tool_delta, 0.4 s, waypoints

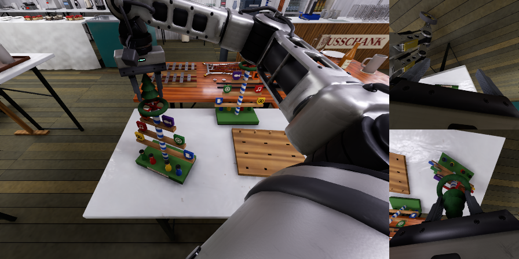R -131 229 374, 0 100 1, -94 0 -34, 49. L -441 338 -92, 15 97 21, -80 0 60, 110. Base. Head -38 45. Camera 591, 0 71 71, 100 0 0

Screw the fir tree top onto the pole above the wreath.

R500500503500500500490 B500500500
